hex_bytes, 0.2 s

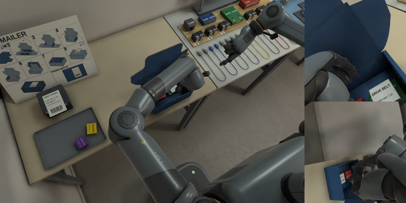R 381 707 585, -43 87 26, -52 0 -85, 0, tips 35 77 94, 30 110 120, 6 40 65, -13 37 59. L 153 835 490, 0 100 0, 58 0 -81, 62, tips 17 -7 124, 27 -86 125, 6 -86 125, -13 -40 67. Base. Camera 1791, 6 90 42, 100 -7 0

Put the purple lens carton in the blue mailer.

800800800800800800FFF8008008008008008008008008008008008005FD7F57D67EC7FB62F5AC800800800800800800800800800800800800800800800
